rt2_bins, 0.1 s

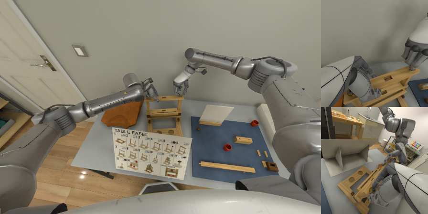R 660 -201 269, -14 -12 -98, -22 97 -9, 10, tips 15 32 135, 17 69 136, 7 47 80, -11 43 71. L 661 -44 248, -26 -52 -81, -96 9 25, 16, tips 15 -27 134, 18 -71 135, 7 -47 73, -11 -44 65. Base. Camera 134 -9 824, 61 -6 -79, -11 -99 0

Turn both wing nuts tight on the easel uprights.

0 128 127 128 122 130 93 232 128 128 128 128 128 128 128 128 128 128 128 128 127 129 128 128 128 128 253 128 133 130 127 123 131 128 128 127 128 128 128 128 128 128
